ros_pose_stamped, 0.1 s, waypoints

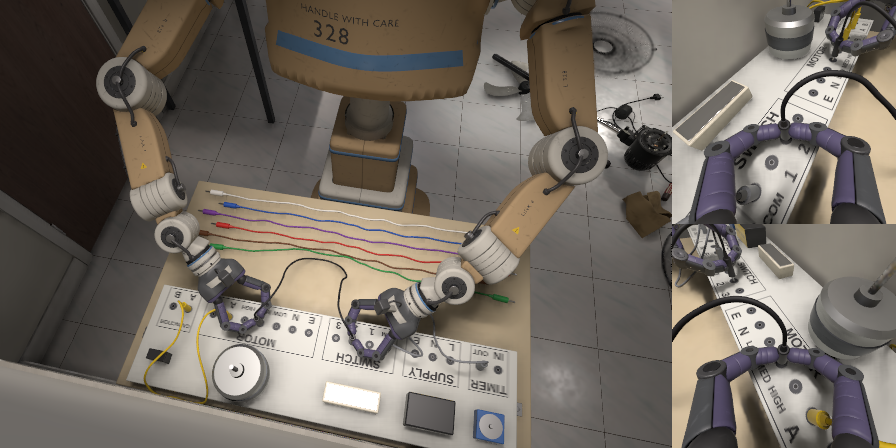R 576 -125 67, 45 68 -59, 85 -53 4, 7, tips 0 -13 130, 0 10 131. L 575 60 68, 46 -69 -56, -84 -54 -2, 7, tips 0 13 130, 0 -11 131. Base. Camera 738 98 890, -44 -13 -89, -20 98 -4
right_pose: {position: {x: 0.5762, y: -0.1250, z: 0.0673}, orientation: {x: -0.773, y: -0.442, z: -0.406, w: 0.205}}
right_gripper: {position: 0.0069}
right_thumb: {thumb_x: 0.0000, thumb_y: -0.0130, thumb_z: 0.1301}
right_index: {index_x: 0.0000, index_y: 0.0105, index_z: 0.1306}
left_pose: {position: {x: 0.5748, y: 0.0602, z: 0.0677}, orientation: {x: 0.772, y: -0.430, z: 0.415, w: 0.215}}
left_gripper: {position: 0.0068}
left_thumb: {thumb_x: 0.0000, thumb_y: 0.0126, thumb_z: 0.1304}
left_index: {index_x: 0.0000, index_y: -0.0108, index_z: 0.1308}
base: {forward: 0.0000, left: 0.0000, turn_left: 0.000}

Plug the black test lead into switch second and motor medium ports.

right_pose: {position: {x: 0.5746, y: -0.1271, z: 0.0545}, orientation: {x: -0.774, y: -0.441, z: -0.405, w: 0.205}}
right_gripper: {position: 0.0000}
right_thumb: {thumb_x: 0.0000, thumb_y: 0.0059, thumb_z: 0.1169}
right_index: {index_x: 0.0000, index_y: -0.0186, index_z: 0.1075}
left_pose: {position: {x: 0.5733, y: 0.0618, z: 0.0547}, orientation: {x: 0.773, y: -0.433, z: 0.415, w: 0.208}}
left_gripper: {position: 0.0000}
left_thumb: {thumb_x: 0.0000, thumb_y: -0.0072, thumb_z: 0.1154}
left_index: {index_x: 0.0000, index_y: 0.0184, index_z: 0.1072}
base: {forward: 0.0001, left: 0.0006, turn_left: 0.000}
